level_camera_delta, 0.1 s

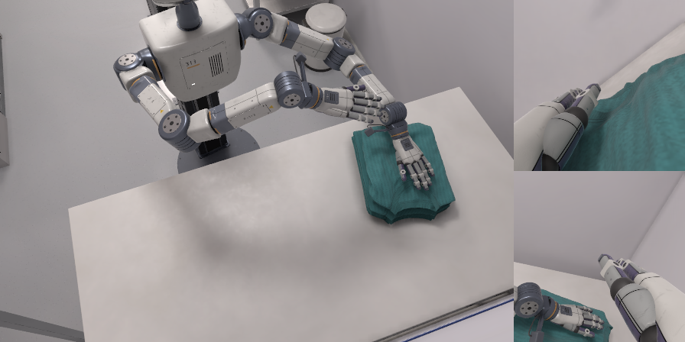R 215 950 689, 33 92 20, 94 -31 -14, 30, tips 55 104 74, 27 144 97, 5 154 102, -18 145 97, -40 123 85. L 469 1281 641, 15 91 -40, -32 42 85, 29, tips 55 -104 75, 26 -143 97, 5 -153 102, -17 -142 101, -40 -123 85. Base. Camera 1333, -3 89 46, 100 4 0

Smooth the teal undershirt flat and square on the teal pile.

R500500500500500500499t500500500i500499501m500499501r500500500l500500500 L500504500t500500500i500501501m500500500r500497496l500500501 B500500500
